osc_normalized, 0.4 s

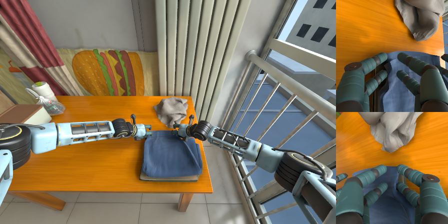R 608 -51 65, 55 44 -71, -1 -84 -53, 16, tips 19 -17 131, 19 16 131, -19 16 131, -19 -16 131. L 600 119 64, 51 -40 -76, 0 -88 47, 16, tips 19 17 131, 19 -16 131, -19 -16 131, -19 17 131. Base. Head 0 42. Camera 138 0 646, 74 0 -67, 0 -100 0

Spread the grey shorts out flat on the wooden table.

[0.001, -0.081, -0.002, 0.000, 0.000, 0.000, 0.56, 0.000, -0.007, 0.000, 0.000, 0.017, 0.000, 0.000, 0.007, -0.001, 0.000, -0.010, 0.000, 0.003, 0.072, -0.002, 0.000, 0.000, 0.000, 0.57, 0.000, 0.009, 0.001, 0.000, -0.014, 0.000, 0.000, -0.009, 0.001, 0.000, 0.013, 0.000, 0.000, 0.000, 0.000, 0.000, 0.000]
